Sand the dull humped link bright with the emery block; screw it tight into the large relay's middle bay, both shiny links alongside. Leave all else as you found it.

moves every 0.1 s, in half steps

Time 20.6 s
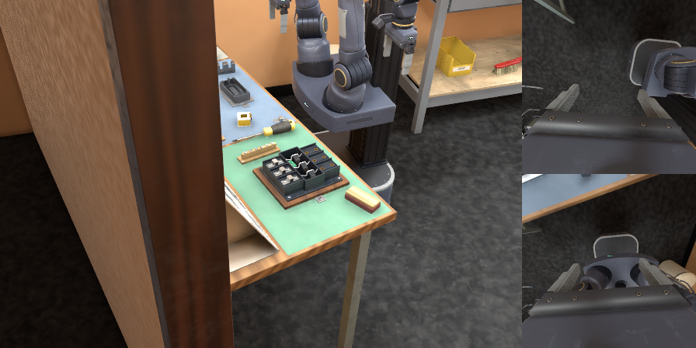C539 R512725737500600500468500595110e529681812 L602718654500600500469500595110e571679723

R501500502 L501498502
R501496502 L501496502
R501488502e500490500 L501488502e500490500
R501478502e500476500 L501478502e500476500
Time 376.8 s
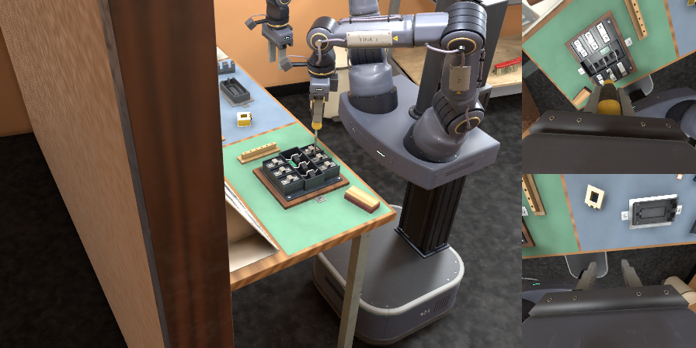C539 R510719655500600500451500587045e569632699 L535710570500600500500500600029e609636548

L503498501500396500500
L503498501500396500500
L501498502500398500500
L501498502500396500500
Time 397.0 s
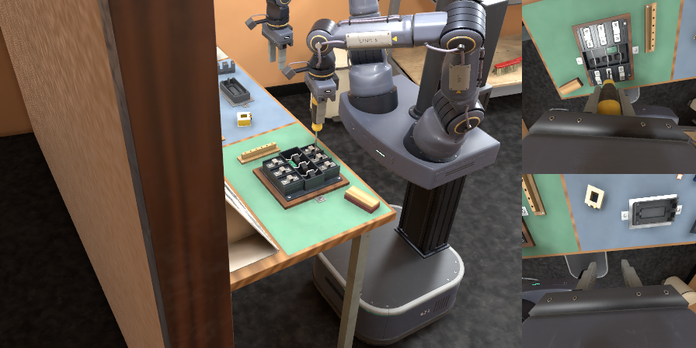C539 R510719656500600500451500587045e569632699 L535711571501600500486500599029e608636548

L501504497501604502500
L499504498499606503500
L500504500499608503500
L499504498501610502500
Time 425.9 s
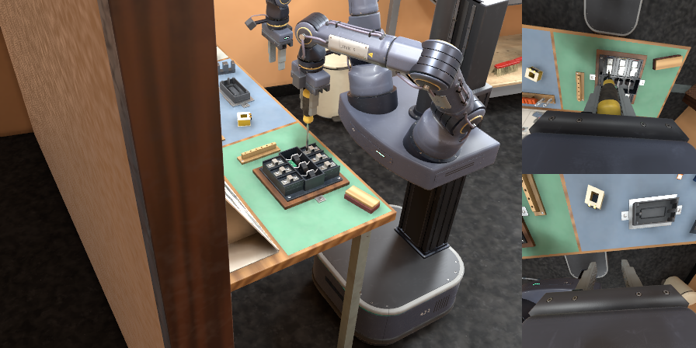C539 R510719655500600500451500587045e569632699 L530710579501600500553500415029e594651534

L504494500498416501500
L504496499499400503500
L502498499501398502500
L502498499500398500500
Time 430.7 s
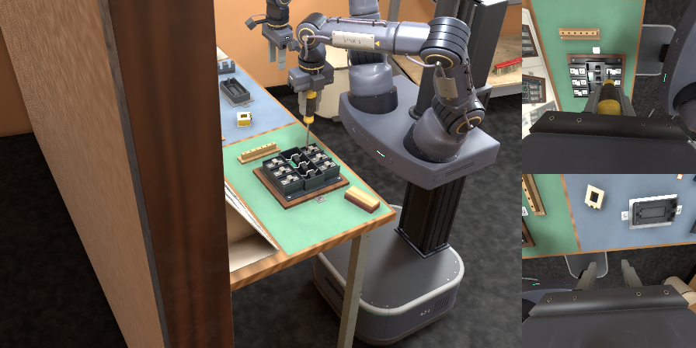C539 R510719655500600500451500587045e569632699 L530711579501600500594499533029e599643543

L500506500501606502500
L500506500501606502500e487524473
L501506502501606502500
L503506501501606502500
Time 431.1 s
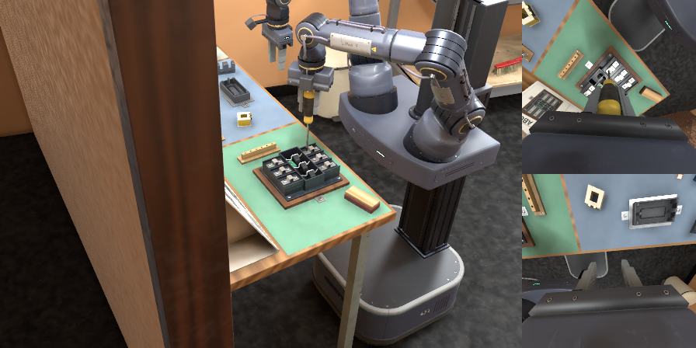C539 R510719655500600500451500587045e569632699 L530711579500600500590499456029e596647538

L503506501503604501500
L503504501502600499500
L501498502502564499500
L503490501500516500500
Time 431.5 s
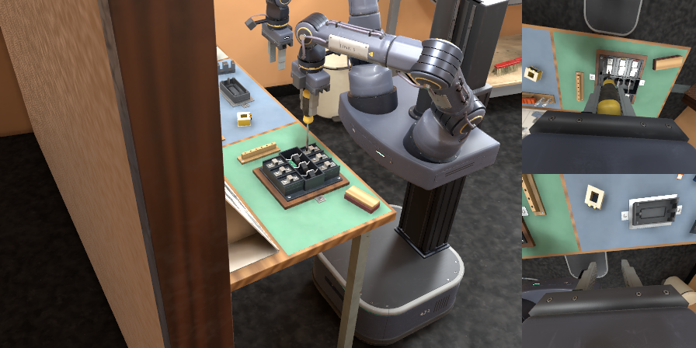C539 R510719655500600500451500587045e569632699 L530711579501600500552500415029e594651535

L503490501500460500500e504492505
L504494499501416502500e509484512
L503498497501400502500
L504498500500398500500
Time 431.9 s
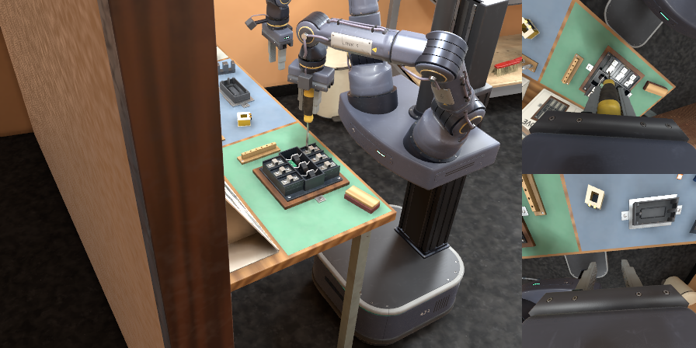C539 R510719655500600500451500587045e569632699 L530710579500600500592500460029e596647537

L503498501500398500500
L502498499500396500500
L504498499500398500500
L504498500500398500500
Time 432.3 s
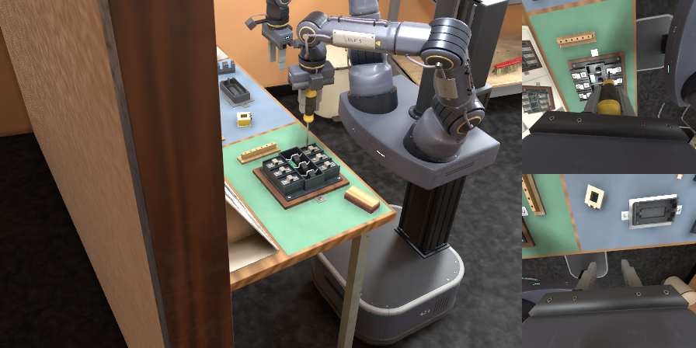C539 R510719655500600500451500587045e569632699 L530710579500600500593500538029e599643542

L503498501500394500500e507488517
L503498501500396500500
L503498501500396500500
L504498500500394500500
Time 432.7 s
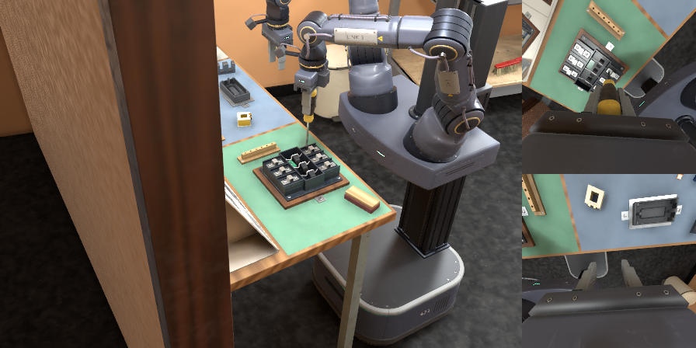C539 R510719655500600500451500587045e569632699 L530710579500600500538500593029e601640547

L504498500500396500500
L503498501500396500500
L501498502500394500500
L503498501500396500500
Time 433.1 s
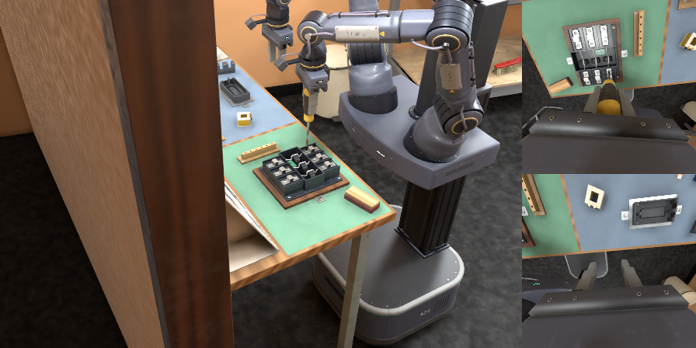C539 R510719655500600500451500587045e569632699 L530710579500600500461500592029e602637552

L503498501500394500500
L503498501500394500500e503494514
L501498502501396502500
L500498500498398501500
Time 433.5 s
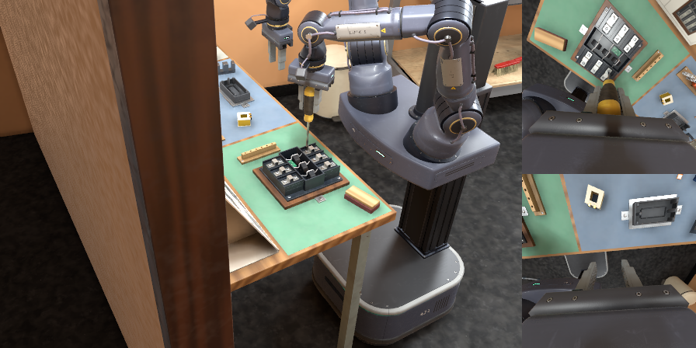C539 R510719655500600500451500587045e569632699 L530710579500600500407500536029e603635555

L503498501500398500500
L503500501500396500500
L502498499500396500500
L500498500498402501500
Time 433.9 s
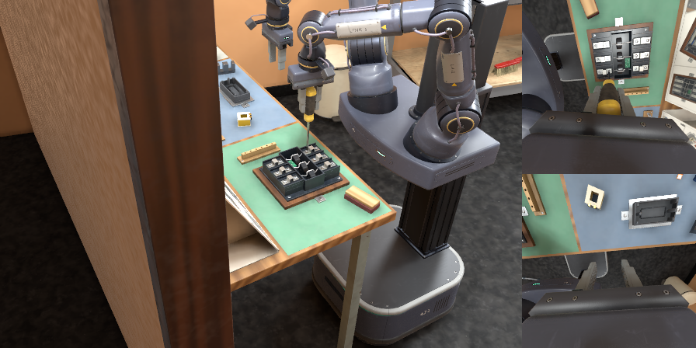C539 R510719655500600500451500587045e569632699 L530710579500600500409500460029e604634560

L500498500498440501500
hold
L504498499501498502500
hold
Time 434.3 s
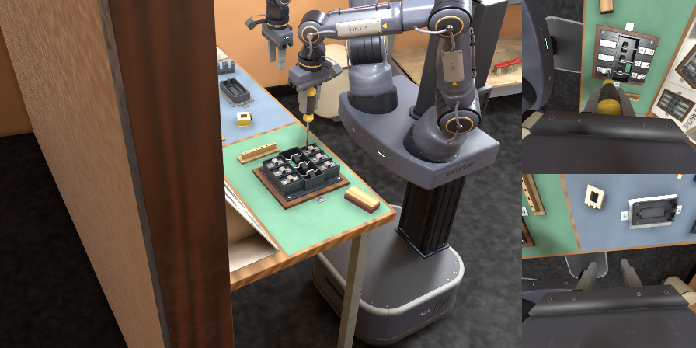C539 R510719655500600500451500587045e569632699 L530710579500600500417500444029e604633561

L503498501500500500500
hold
L502500499
L502506499
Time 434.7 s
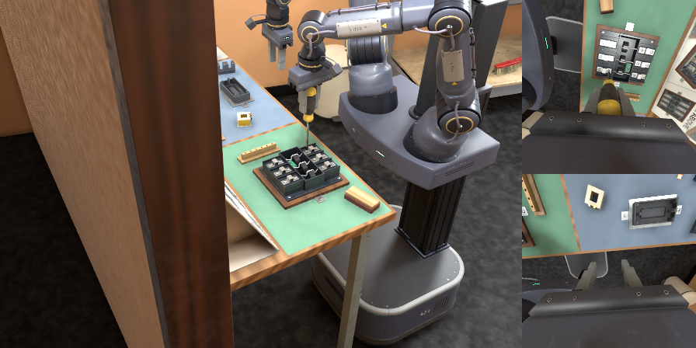C539 R510719656500600500451500587045e569632699 L530710579500600500417500444029e604633561

L503512501500506500500
L503510501500544500500
L504504499500584500500e496508478
L504506499502602499500
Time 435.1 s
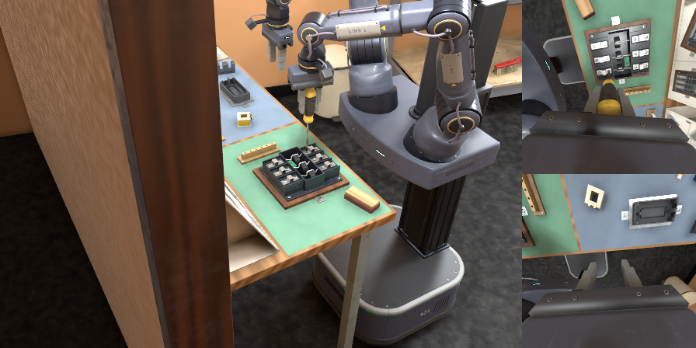C539 R510719656500600500451500587045e569632699 L530711580500600500402500482029e603634559

L504504499502604499500
L504506499500606500500
L504506499500604500500
L503506497500604500500
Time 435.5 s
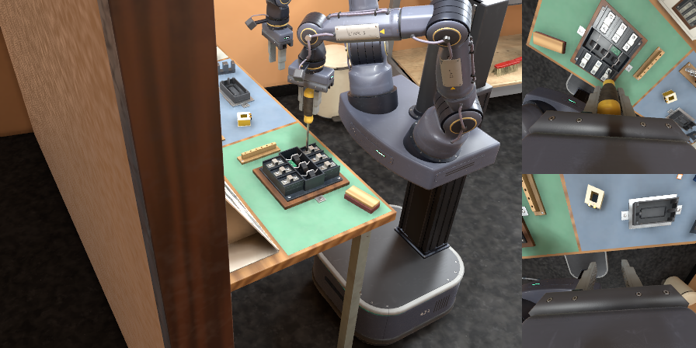C539 R510719656500600500451500587045e569632699 L530711580501600500418500558029e602635555

L503506497501606502500
L503506497501606502500
L503506497499606503500e494512474
L501506497498604501500
